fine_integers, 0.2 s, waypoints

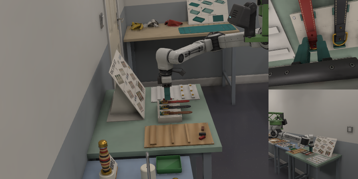R 843 19 60, 0 0 -100, -22 97 0, 21. Base. Camera 490 1775 805, 27 -89 -36, -96 -26 -9
84335,1856,5970,3523,-31201,-24,2070,0,0,0

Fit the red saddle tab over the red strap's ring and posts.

84408,1627,5794,3513,-31212,16,1770,1,2,-2
